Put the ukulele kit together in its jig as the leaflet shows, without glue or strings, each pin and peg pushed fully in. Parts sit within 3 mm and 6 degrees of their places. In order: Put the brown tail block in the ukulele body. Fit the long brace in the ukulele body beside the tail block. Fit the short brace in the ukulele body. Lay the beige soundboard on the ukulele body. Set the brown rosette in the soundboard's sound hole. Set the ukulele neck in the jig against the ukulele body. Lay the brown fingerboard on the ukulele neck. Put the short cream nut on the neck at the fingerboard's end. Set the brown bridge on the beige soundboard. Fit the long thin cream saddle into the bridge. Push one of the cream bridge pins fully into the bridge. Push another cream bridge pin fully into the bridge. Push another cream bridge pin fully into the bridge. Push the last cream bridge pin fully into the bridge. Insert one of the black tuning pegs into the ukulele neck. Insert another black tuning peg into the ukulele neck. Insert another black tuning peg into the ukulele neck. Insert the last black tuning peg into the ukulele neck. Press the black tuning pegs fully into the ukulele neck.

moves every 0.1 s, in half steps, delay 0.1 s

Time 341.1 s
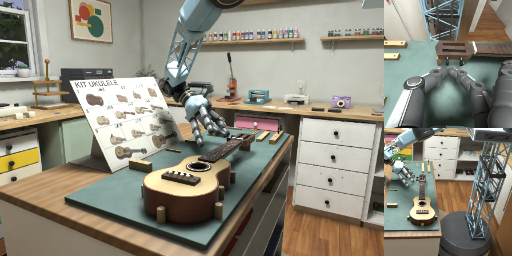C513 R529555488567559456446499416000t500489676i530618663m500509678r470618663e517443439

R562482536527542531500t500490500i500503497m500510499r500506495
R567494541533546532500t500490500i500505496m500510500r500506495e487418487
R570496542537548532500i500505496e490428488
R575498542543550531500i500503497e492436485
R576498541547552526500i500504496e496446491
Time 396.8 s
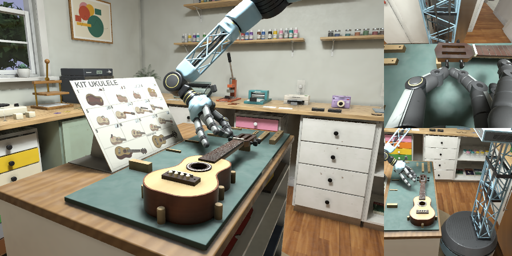C513 R530554486568558455445499416000t500490676i530613666m500511678r470613666e565438516

R498462477511566510500e609406609
R508468471512576511500
R508472466512580511500
R506476461513578509500t500499500
R508478462514576507500t500501500m500499500
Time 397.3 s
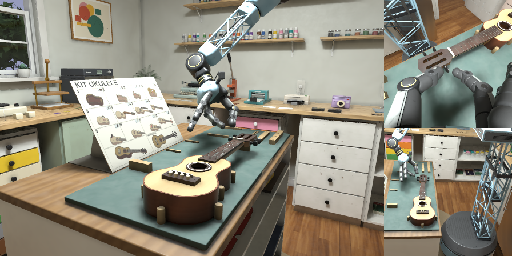C513 R530545479530569434408501460018t500478676i530624657m500520678r470625657e585420535

R509480464514572503500t500501500e612418552
R508482466514570503500
R506482465513566500500
R506482465514564498500
R505482464515564497500
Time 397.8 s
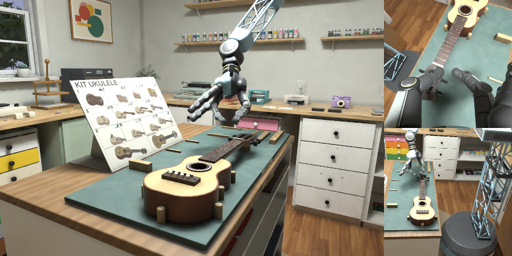C513 R531539469489578439402502519016t500479676i530625657m500519678r470625657e604401545

R506482462513564496500
R504482462513566493500
R502482461513568491500
R503482459514570489500
R504482457513572487500
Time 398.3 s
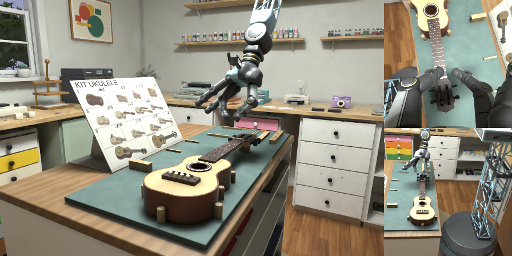C513 R532534460465586463429501571016t500479676i530625657m500519678r470625657e591378534

R502480456513576484500
R502480456509576482500
R501482453507576481500
R500482455505574480500
R500482455504574479500
